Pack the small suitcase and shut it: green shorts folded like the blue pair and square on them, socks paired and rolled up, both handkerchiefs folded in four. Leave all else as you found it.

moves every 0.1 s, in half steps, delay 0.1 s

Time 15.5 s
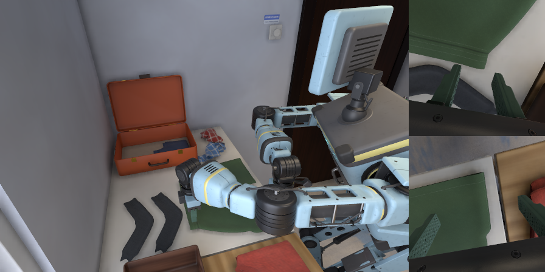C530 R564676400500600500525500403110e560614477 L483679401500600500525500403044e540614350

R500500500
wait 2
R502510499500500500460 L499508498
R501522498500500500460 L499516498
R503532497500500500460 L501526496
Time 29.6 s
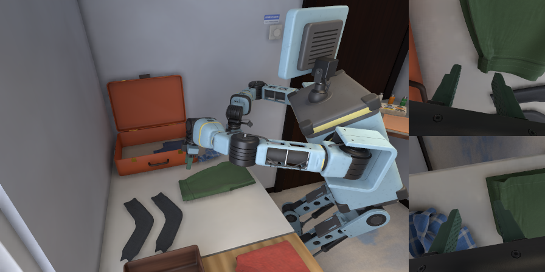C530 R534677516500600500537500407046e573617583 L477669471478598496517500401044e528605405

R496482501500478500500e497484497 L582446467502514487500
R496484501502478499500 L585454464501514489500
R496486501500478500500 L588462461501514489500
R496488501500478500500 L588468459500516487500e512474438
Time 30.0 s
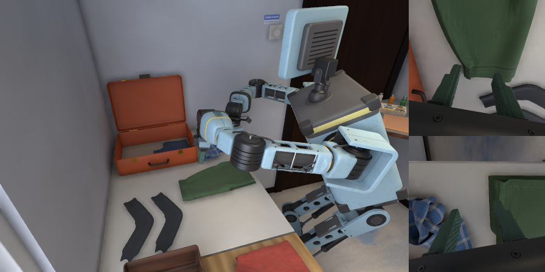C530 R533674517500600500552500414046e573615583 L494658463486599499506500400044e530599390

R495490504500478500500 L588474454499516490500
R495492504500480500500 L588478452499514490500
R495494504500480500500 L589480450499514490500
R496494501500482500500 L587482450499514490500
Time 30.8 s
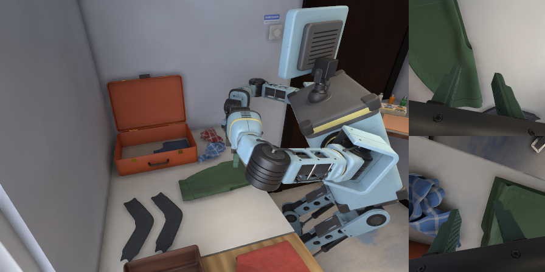C530 R531670518500600500574500433046e573613583 L531649442498600500486500401044e538594364

R499500502500496500500 L526500484499504496500
L509500495499502498500
hold
hold
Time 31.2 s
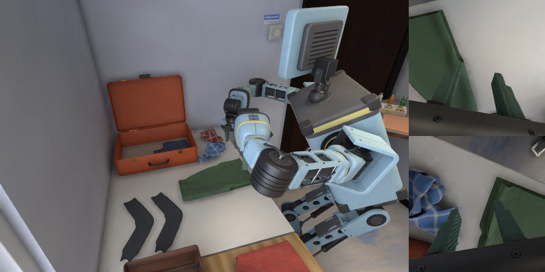C530 R531670518500600500576500435046e573613583 L536649439500600500483500401044e539594362

B500500501
B502500508
B507500521
B512499536
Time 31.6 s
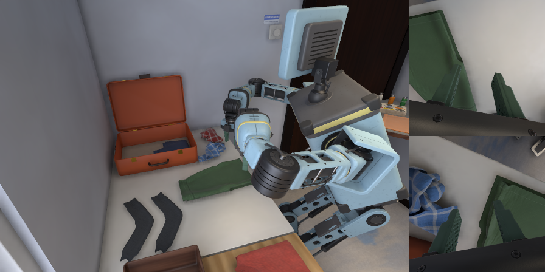C530 R529670515500600500578500437046e569613581 L536649437500600500486500401044e540594360

B516499550
B519499560
R499500498 B522499568
B523499571
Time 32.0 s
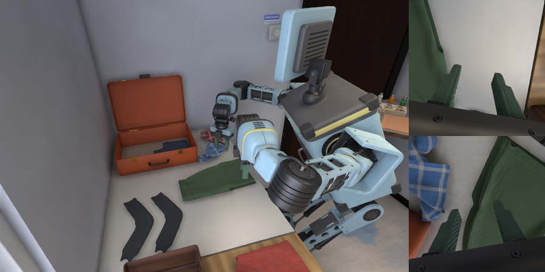C530 R513670497500600500587500451046e541613569 L533649421500600500503500400044e551594346

B523499573
B522499570
B520499563
B517499554
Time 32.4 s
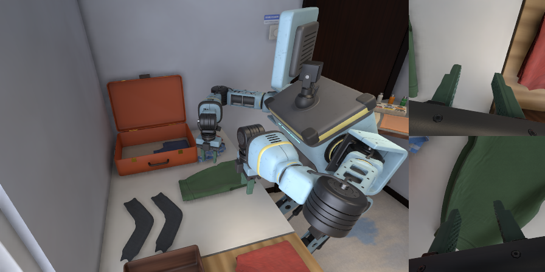C530 R497670471500600500596500471046e510613547 L534649401500600500524500403044e567594331

B513500542
B509500528
B504500513
hold
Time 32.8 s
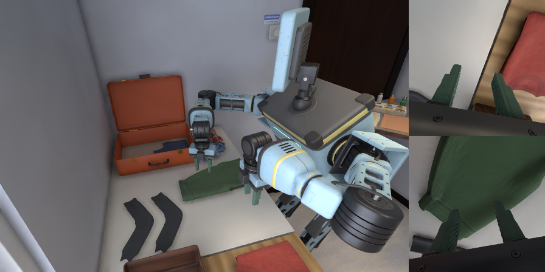C530 R493670459500600500598500480046e498613536 L535649392500600500533500406044e575594326

R501500502500500500500
hold
R500500500
hold
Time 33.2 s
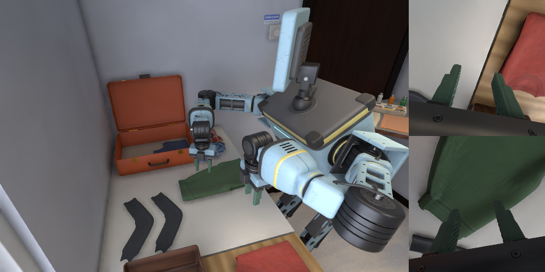C530 R493670459500600500598500480046e499614536 L535649392500600500533500406044e575594326

hold
R481502500499492498500
R461506495499484498500
R443512492501478496500
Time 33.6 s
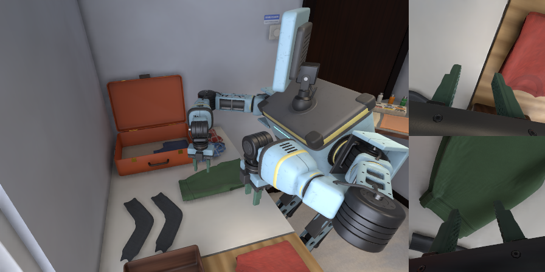C530 R489671459501600500599499485046e499614535 L535649392500600500533500406044e575594326

R433514493501472496500
R433518493499466496500
R439522493499466496500
R444534494501468496500
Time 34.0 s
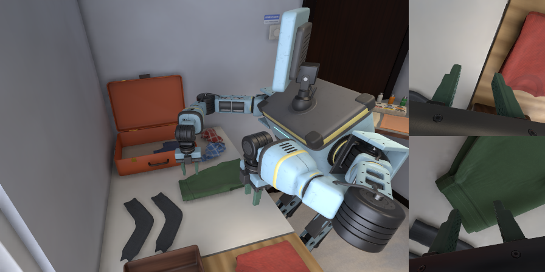C530 R475675457505600500600495508046e497617530 L535649392500600500533500406044e575594326

R448544495501472496500e494514468
R464546498501480496500
R479536500499486498500
R492520500500492500500
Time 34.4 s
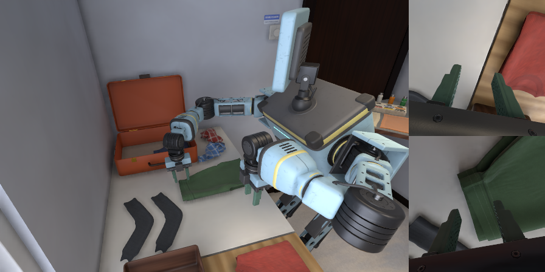C530 R467684457508600502597491524046e496620525 L535649392500600500533500406044e575594326

hold
R499500498500500500500
hold
hold
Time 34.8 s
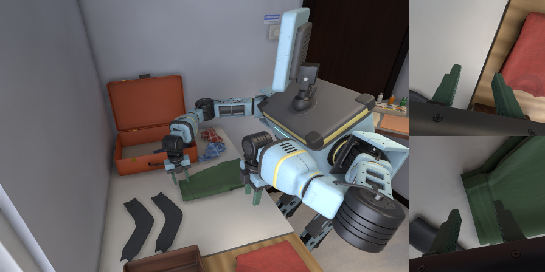C530 R467684456508600502596491526046e496621524 L535649392500600500533500406044e575594326

R502506501
R507514502
R507524502
R505528503
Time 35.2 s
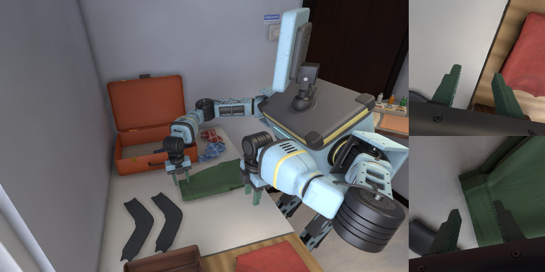C530 R468687457508600502596491526046e496622525 L535649392500600500533500406044e575594326

R504530501
R502528499
R500522500
R500516500
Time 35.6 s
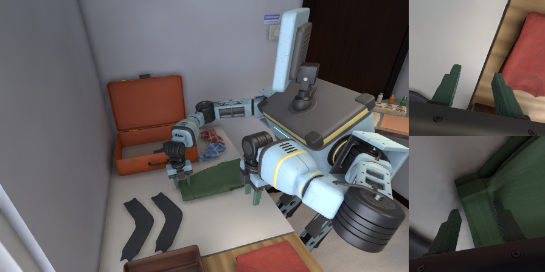C530 R468693457508600502596491525046e497625524 L535649392500600500533500406044e575594326

R500510500
hold
hold
R516504505500500500460
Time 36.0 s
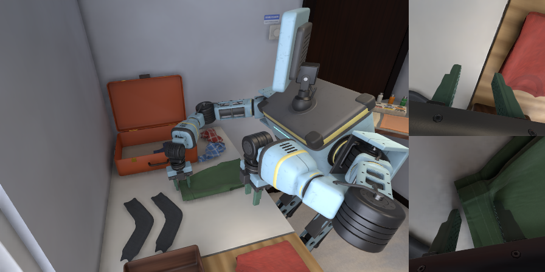C530 R468694457508600502596491525046e497626524 L535649392500600500533500406044e575594326

R532508509500500500460
R525506507500500500460
R511506503500500500490
R501508502500500500491
